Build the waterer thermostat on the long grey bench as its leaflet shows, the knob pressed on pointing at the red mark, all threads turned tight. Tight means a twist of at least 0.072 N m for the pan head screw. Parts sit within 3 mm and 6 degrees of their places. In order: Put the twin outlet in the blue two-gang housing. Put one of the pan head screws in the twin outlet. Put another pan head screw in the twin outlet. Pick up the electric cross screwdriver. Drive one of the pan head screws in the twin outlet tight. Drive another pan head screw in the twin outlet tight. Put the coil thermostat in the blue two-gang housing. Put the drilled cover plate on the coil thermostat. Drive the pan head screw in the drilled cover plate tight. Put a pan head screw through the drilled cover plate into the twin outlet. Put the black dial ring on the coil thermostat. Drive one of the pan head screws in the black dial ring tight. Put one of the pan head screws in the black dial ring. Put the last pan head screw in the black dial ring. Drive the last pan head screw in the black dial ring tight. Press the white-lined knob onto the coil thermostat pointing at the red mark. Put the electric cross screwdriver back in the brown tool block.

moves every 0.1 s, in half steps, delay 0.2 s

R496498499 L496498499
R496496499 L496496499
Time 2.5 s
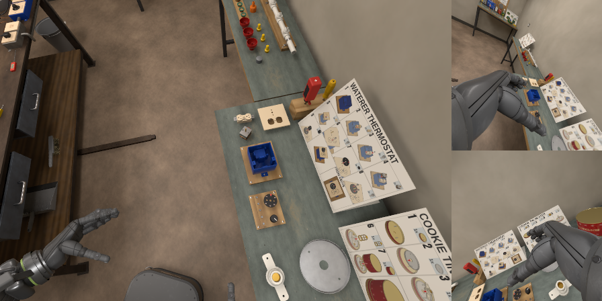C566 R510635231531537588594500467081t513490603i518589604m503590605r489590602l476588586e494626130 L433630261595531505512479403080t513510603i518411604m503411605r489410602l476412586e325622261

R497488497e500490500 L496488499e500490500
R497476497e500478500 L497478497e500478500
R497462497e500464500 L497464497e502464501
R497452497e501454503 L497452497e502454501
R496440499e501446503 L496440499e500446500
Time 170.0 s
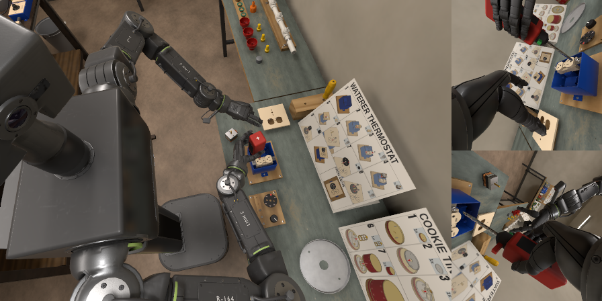C566 R519680334582528550448504585036t516510605i518559606m503557606r490557602l477576591e519639227 L514696367544589515418533547080t513510603i520414605m505410605r492466555l482467550e423628411

R499498497494500500500
hold
hold
hold
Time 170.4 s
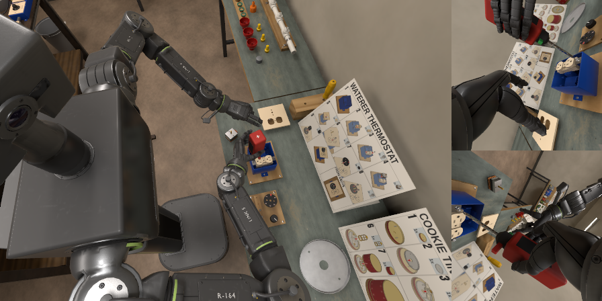C566 R519680335582530548448508585036t516510605i518559606m503557606r490557602l477576591e521636229 L514696367544589515418533547080t513510603i520414605m505410605r492466555l482467550e423628411

hold
R496502499
R496506501
R496510499497500501500
R496510499
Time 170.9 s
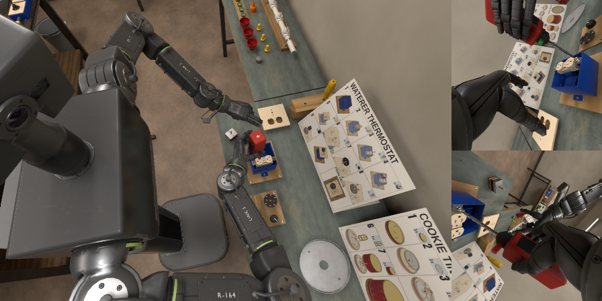C566 R519680335582531548448509585036t516510605i518559606m503557606r490557602l477576591e521636229 L514696367544589515418533547080t513510603i520414605m505410605r492466555l482467550e423628411

R497508497
R497506497
R497508497
R499508497
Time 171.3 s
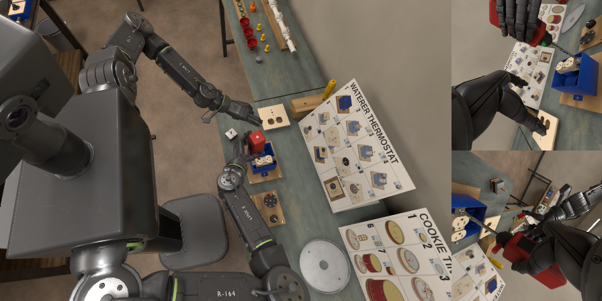C566 R519682335582532547448510585036t516510605i518559606m503557606r490557602l477576591e521637230 L514696367544589515418533547080t513510603i520414605m505410605r492466555l482467550e423628411

R499512497
R499514496
R499516496
R499516496
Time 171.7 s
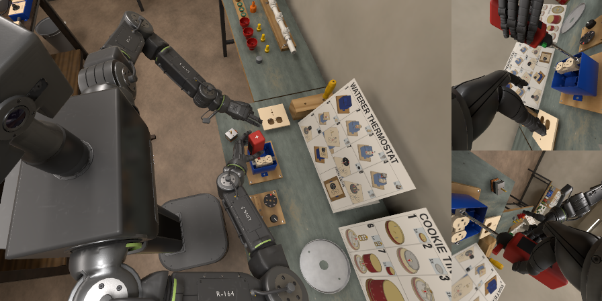C566 R519683335582531548447509585036t514510605i517559606m503557606r490557602l477576591e520638230 L514696367544589515418533547080t513510603i520414605m505410605r492466555l482467550e423628411

R500516494
R500516494
hold
hold
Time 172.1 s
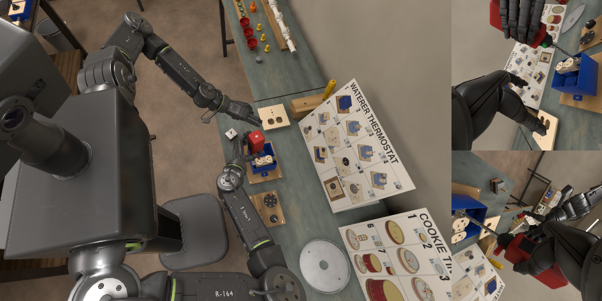C566 R518683335582531548447509585036t512510605i517559606m502558606r489557602l477576591e520639230 L514696367544589515418533547080t513510603i520414605m505410605r492466555l482467550e423628411

hold
hold
hold
R500514494
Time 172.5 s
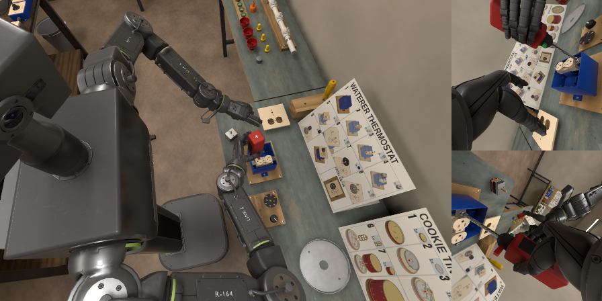C566 R519683335582531548447509585036t512510605i517559606m502558606r489557602l477576591e520639230 L514696367544589515418533547080t513510603i520414605m505410605r492466555l482467550e423628411

hold
hold
hold
hold
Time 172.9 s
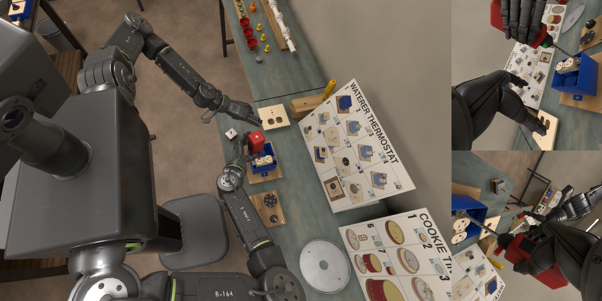C566 R519684335582531548447509585036t512510605i517559606m502558606r489557602l477576591e520639230 L514696367544589515418533547080t513510603i520414605m505410605r492466555l482467550e423628411

R500514494
hold
R500514494
hold
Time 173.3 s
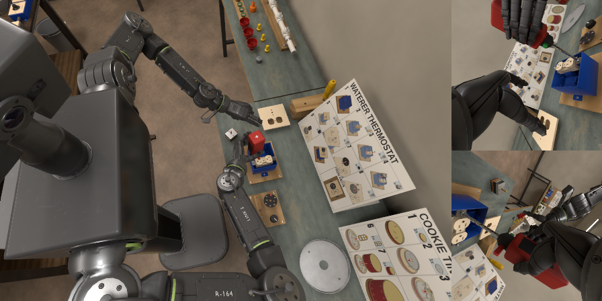C566 R519684335582531548447509585036t512510605i517559606m502558606r489557602l477576591e520639230 L514696367544589515418533547080t513510603i520414605m505410605r492466555l482467550e423628411

hold
hold
hold
hold
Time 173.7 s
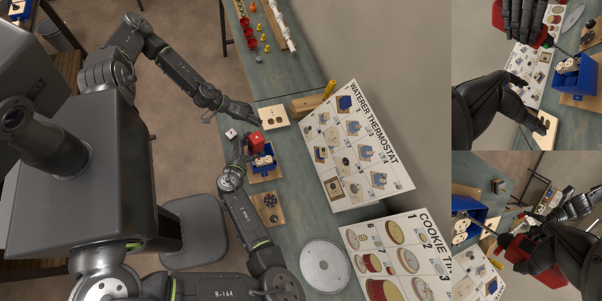C566 R519684335582531548447509585036t512510605i517559606m502558606r489557602l477576591e520639230 L514696367544589515418533547080t513510603i520414605m505410605r492466555l482467550e423628411

hold
R500512494
hold
hold
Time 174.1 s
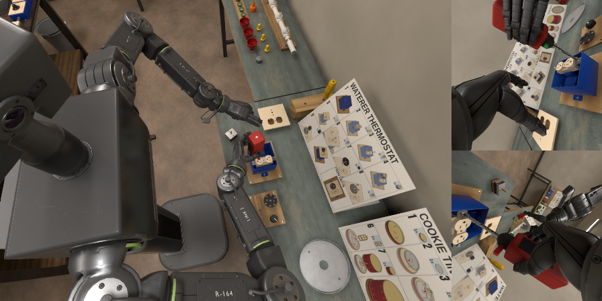C566 R519684335582531548447509585036t512510605i517559606m502558606r489557602l477576591e520639230 L514696367544589515418533547080t513510603i520414605m505410605r492466555l482467550e423628411

hold
hold
hold
R497510495498506499500t503530493m501491497l499504499
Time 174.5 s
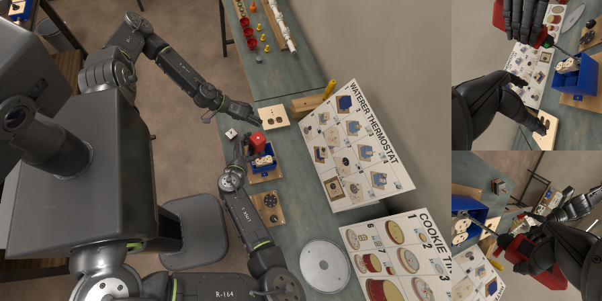C566 R519684335582531549447509584036t512509605i517558605m502557605r490557602l477576591e520639230 L514696367544589515418533547080t513510603i520414605m505410605r492466555l482467550e423628411

hold
Rm501491498l499504499
R500510494i500488497l499504498
hold
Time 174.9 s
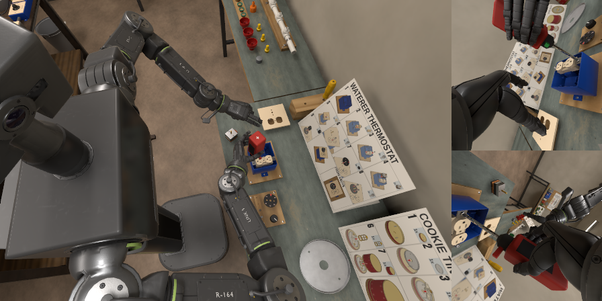C566 R519684335581531550445508583037t511508605i517557605m502557604r490556602l476580590e520639229 L514696367544589515418533547080t513510603i520414605m505410605r492466555l482467550e423628411

hold
R500506494497502501500e503494505
R501500492497496501500
R501496492498490499500
R501492492498488499500
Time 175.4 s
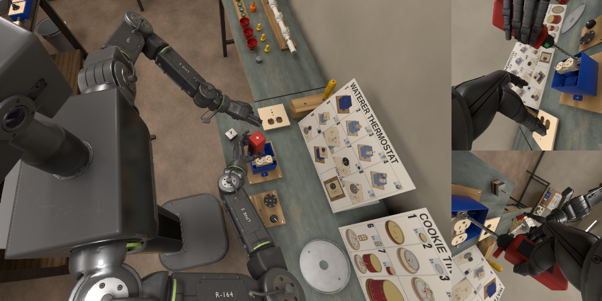C566 R518685335581531550445508583037t511508604i516558605m502557605r490556602l475583588e520639229 L514696367544589515418533547080t513510603i520414605m505410605r492466555l482467550e423628411

R501488492498486499500
R500486494498486499500
R500486494
hold
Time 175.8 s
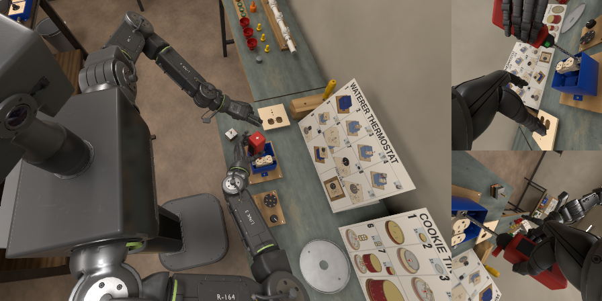C566 R518684335577531556439509579037t513509605i517558605m502557605r490556602l475583588e521636227 L514696368544589515418533547080t513510603i520414605m505410605r492466555l482467550e423628411

hold
hold
hold
R497490497503494499500l501499501
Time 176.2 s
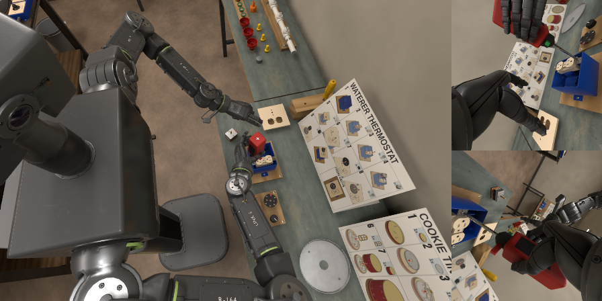C566 R519683335574532560435510575036t516509605i518558606m503557605r490556602l475583588e521634226 L514696367544589515418533547080t513510603i520414605m505410605r492466555l482467550e423628411

R497490497503490499500t499530493
R497490497502484501500l501500500
R497490497500484500500t498529493i499488497
R497492497500482500500
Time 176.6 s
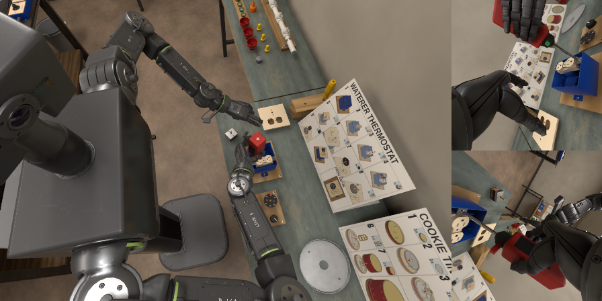C566 R519683335572531562432509573036t518509605i518558606m503557606r490556602l475582589e521634226 L514696367544589515418533547080t513510603i520414605m505410605r492466555l482467550e423628411

R497500495500484500500
R500500494500488500500
hold
hold
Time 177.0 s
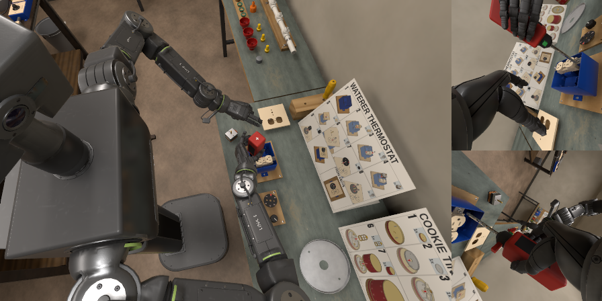C566 R518682335565531569426509566036t518510605i517559606m502557606r490556602l476583588e521633224 L514696367544589515418533547080t513510603i520414605m505410605r492466555l482467550e423628411

hold
hold
R497496497
R497492497
R497482497
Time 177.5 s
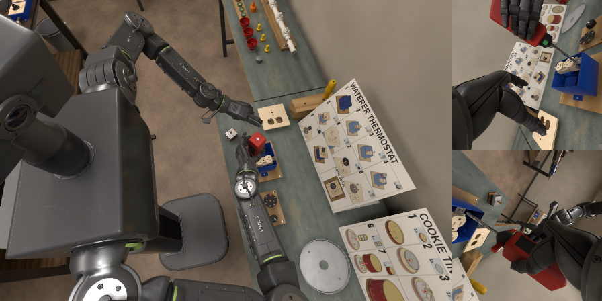C566 R518682335564531570424509565036t518510605i517559606m502557606r490556602l476583588e521633223 L514696367544589515418533547080t513510603i520414605m505410605r492466555l482467550e423628411

R499474497
R503468499500502500500
R514468502500506500500
R541476509500518500500e512472521
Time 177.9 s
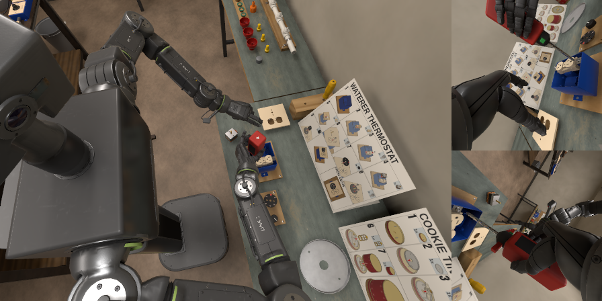C566 R518680335564531570424509565036t518510605i517559606m502557606r490556602l476583588e522632223 L514696367544589515418533547080t513510603i520414605m505410605r492466555l482467550e423628411

R570488516500532500500e511480531
R594498522500544500500e509488543
R600502524500546500500e506498548
R579508517500536500500e502504540
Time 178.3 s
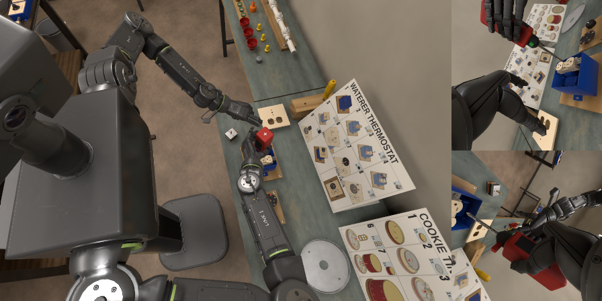C566 R524676336569531565430509570036t518510605i517559606m502557606r490556602l476583588e524627225 L514696367544589515418533547080t513510603i520414605m505410605r492466555l482467550e423628411

R550512508500524500500
R523514501
R507510498
hold
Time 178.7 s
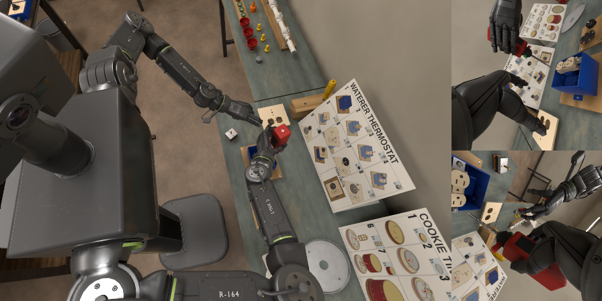C566 R538678339581532549446509583036t518510605i517559606m502557606r490556602l476583588e524628232 L514696368544589515418533547080t513510603i520414605m505410605r492466555l482467550e423628411

hold
hold
hold
hold
R497500497498500499500
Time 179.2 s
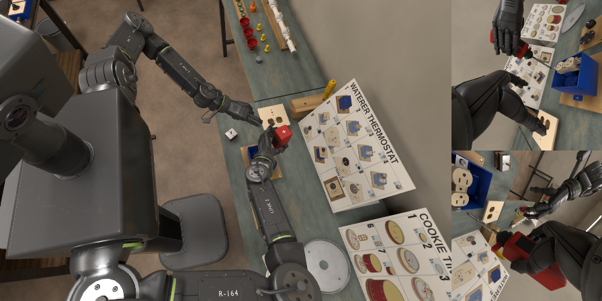C566 R539679339582532547448509585036t518510605i517559606m502557606r490556602l476583588e524629232 L514696367544589515418533547080t513510603i520414605m505410605r492466555l482467550e423628411

R497500495494500498500
R499500497492500499500
R499500497492500499500
R499500497494500500500
R499500497494500500500
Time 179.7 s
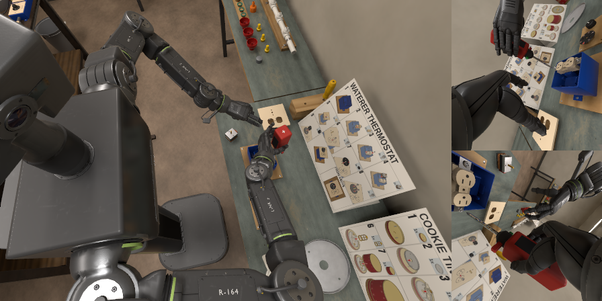C566 R539680339582533546448512584036t518510605i517559606m502557606r490556602l476583588e524628233 L514696367544589515418533547080t513510603i520414605m505410605r492466555l482467550e423628411

hold
hold
hold
hold
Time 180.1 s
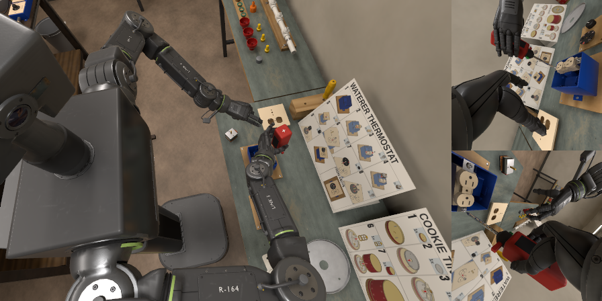C566 R540680339582534545448514584036t518510605i517559606m502557606r490556602l476583588e525626235 L514696367544589515418533547080t513510603i520414605m505410605r492466555l482467550e423628411

R497498497
hold
hold
R497496497
R496496494501500503500
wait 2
R497496497
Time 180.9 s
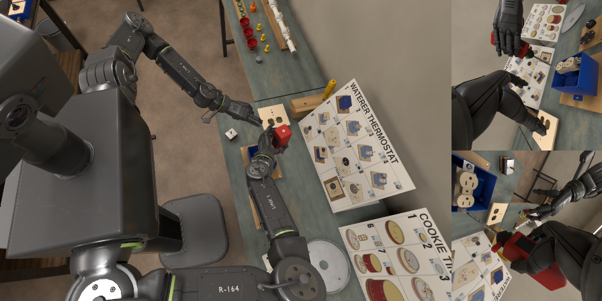C566 R539680339582535545448514584036t518510605i517559606m502557606r490556602l476583588e525625235 L514696367544589515418533547080t513510603i520414605m505410605r492466555l482467550e423628411

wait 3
R499500497
R501502498
R501504498
R499506497
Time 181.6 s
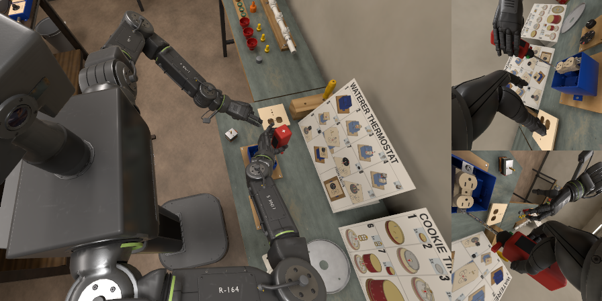C566 R539680339582535546447514584036t518510605i517559606m502557606r490556602l476583588e525625234 L514696367544589515418533547080t513510603i520414605m505410605r492466555l482467550e423628411

R499506497
R499506497
R499508497
R497508497
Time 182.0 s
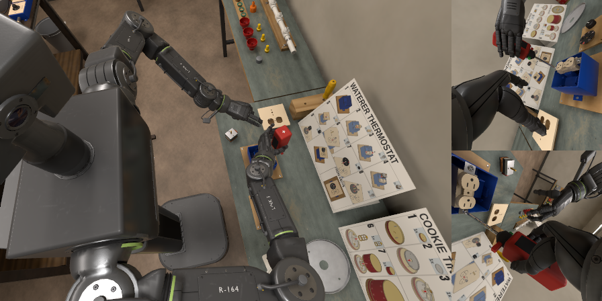C566 R540682339582535546447514584036t518510605i517559606m502557606r490556602l476583588e525626234 L514696367544589515418533547080t513510603i520414605m505410605r492466555l482467550e423628411

R497510497
R497512497
R499514497
R499516497
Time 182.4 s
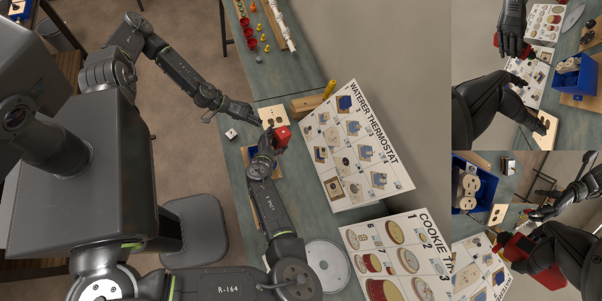C566 R539682339582534546448514584036t517510605i517559606m502557606r490556602l476583588e525628235 L514696367544589515418533547080t513510603i520414605m505410605r492466555l482467550e423628411

hold
hold
hold
R500512494
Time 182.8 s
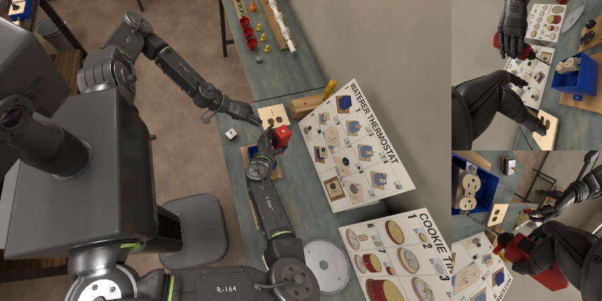C566 R539683340582534546448513584036t514509604i516559606m502557606r490556602l476583588e524629235 L514696367544589515418533547080t513510603i520414605m505410605r492466555l482467550e423628411

hold
hold
R497512495
hold
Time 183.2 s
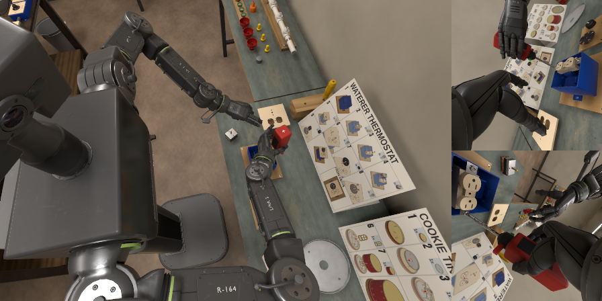C566 R539683340582534546448513584036t514510604i516559606m502557606r490556602l476583588e524629235 L514696367544589515418533547080t513510603i520414605m505410605r492466555l482467550e423628411

R497512495
hold
hold
hold
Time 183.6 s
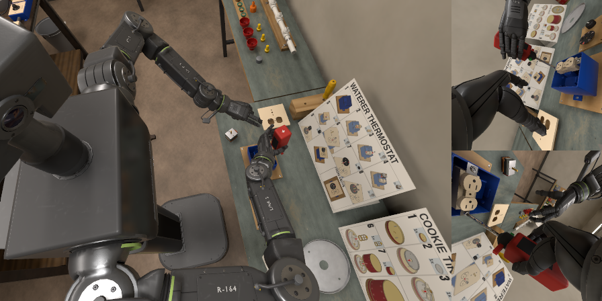C566 R539683340582534546448513584036t514510604i516559606m502557606r490556602l476583588e524629235 L514696367544589515418533547080t513510603i520414605m505410605r492466555l482467550e423628411

hold
hold
hold
R499512496
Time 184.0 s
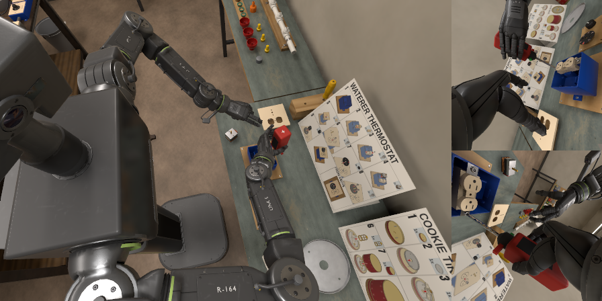C566 R539684339582534546448513584036t514510604i516559606m502557606r490556602l476583588e524630235 L514696367544589515418533547080t513510603i520414605m505410605r492466555l482467550e423628411

hold
hold
hold
hold
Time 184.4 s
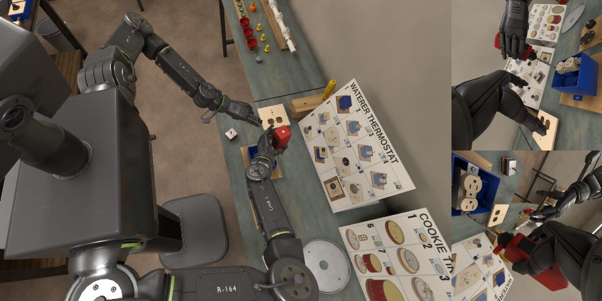C566 R539684340582534546448513584036t514510604i516559606m502557606r490556602l476583588e524630235 L514696367544589515418533547080t513510603i520414605m505410605r492466555l482467550e423628411

hold
hold
hold
hold
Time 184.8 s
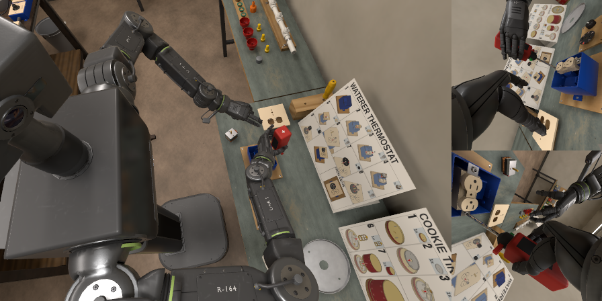C566 R539684340582534546448513584036t514510604i516559606m502557606r490556602l476583588e524630235 L514696367544589515418533547080t513510603i520414605m505410605r492466555l482467550e423628411

hold
hold
hold
hold
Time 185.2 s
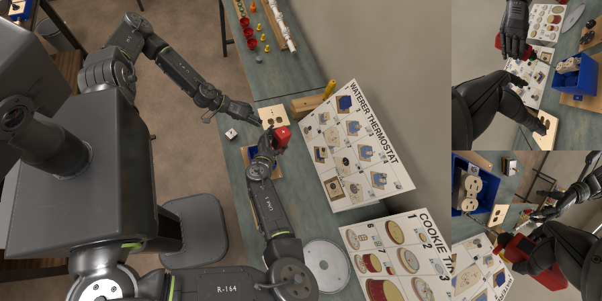C566 R539684340582534546447513584036t514509604i516559606m502557606r490556602l476583588e524630235 L514696367544589515418533547080t513510603i520414605m505410605r492466555l482467550e423628411

hold
R497510495
hold
hold
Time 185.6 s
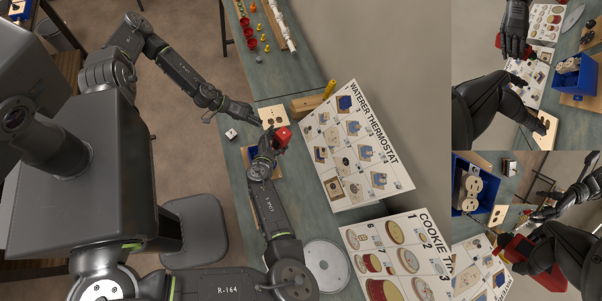C566 R539684339581534547446513583037t514508604i516558605m502557605r490555601l476583588e524630234 L514696367544589515418533547080t513510603i520414605m505410605r492466555l482467550e423628411

R497504495498500499500
R498500493498494499500t502530493
R498494493498490499500
R498490493497488501500
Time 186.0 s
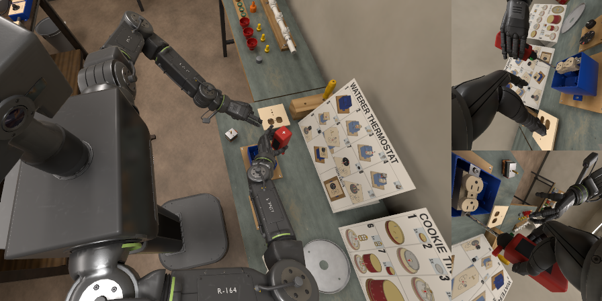C566 R539684340580534549444513582037t514508604i516558605m502557605r490555601l476583588e524630234 L514696367544589515418533547080t513510603i520414605m505410605r492466555l482467550e423628411

R498486493497486501500
R500484494500486500500
R499486496501490498500
R497488495501494498500
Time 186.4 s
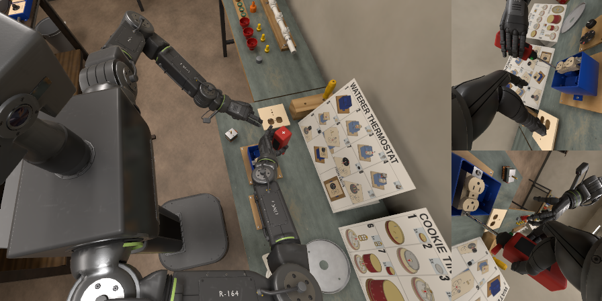C566 R539683339576535555438513577036t517509604i517559606m503557605r490556602l476583588e524629232 L514696368544589515418533547080t513510603i520414605m505410605r492466555l482467550e423628411

R497488497
hold
hold
hold
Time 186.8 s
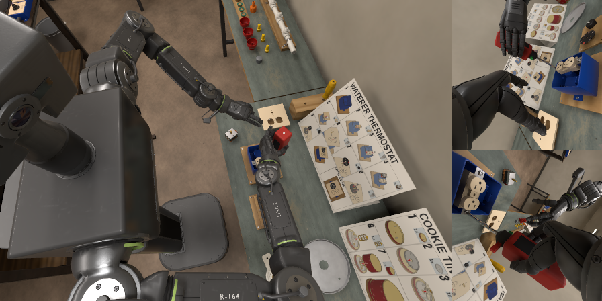C566 R540683339573535558434514574036t519510604i518559606m503557606r490556602l476583588e524628230 L514696367544589515418533547080t513510603i520414605m505410605r492466555l482467550e423628411

R494490498502496501500
R495490496502490501500
R495490496502486501500
R496496492500482500500
R498500493500482500500
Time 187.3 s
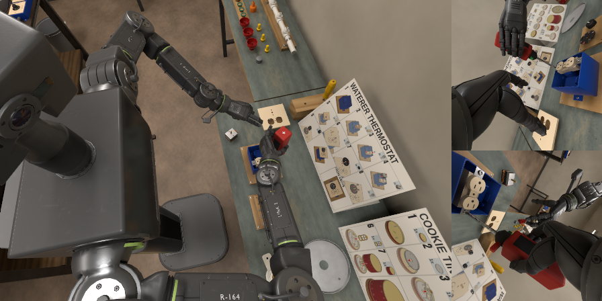C566 R539683339572535559433513573036t520510604i518559606m503557606r490556602l476583588e524628230 L514696367544589515418533547080t513510603i520414605m505410605r492466555l482467550e423628411

R500500494500482500500
R499498496
hold
hold
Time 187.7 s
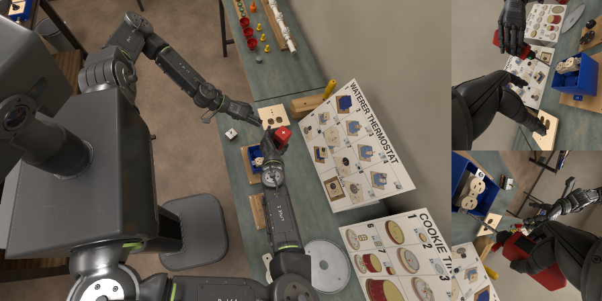C566 R539681339566535567426513566036t519510604i517559606m502557606r490555602l476583588e523630228 L514696367544589515418533547080t513510603i520414605m505410605r492466555l482467550e423628411

hold
hold
hold
R499492497
